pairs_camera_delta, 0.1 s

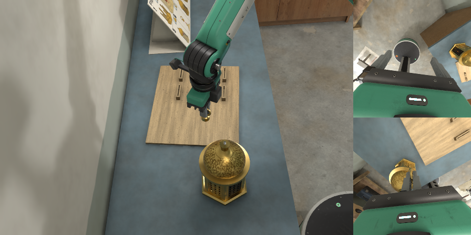R 81 -18 946, 9 58 81, 47 -74 48, 6. L 364 280 529, 10 59 80, -65 -57 50, 110. Base. Camera 1026, -10 -59 -80

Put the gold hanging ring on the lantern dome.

R: position x=+19 y=+16 z=-50 rotation rx=-0.2 ry=+0.2 rz=-0.2 grip=-5 | L: position x=+0 y=+0 z=+0 rotation rx=+0.0 ry=-0.1 rz=+0.1 | base forward=+0 left=+0 turn_left=+0.0
